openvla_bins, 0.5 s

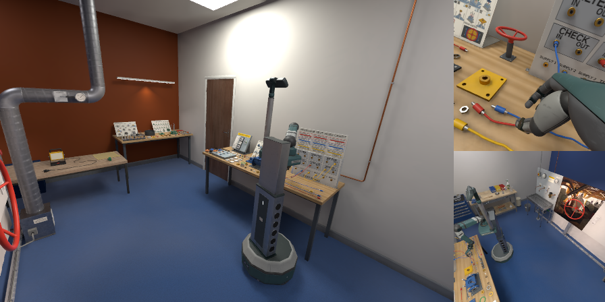R 685 235 2235, -31 79 53, 77 -13 63, 13, tips 15 27 125, 15 67 125, 7 43 74. Base. Camera 1711, 5 -96 -28

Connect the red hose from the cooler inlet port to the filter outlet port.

79 134 146 172 139 167 34 128 128 128 128 128 128 128 128 128 128 128 128
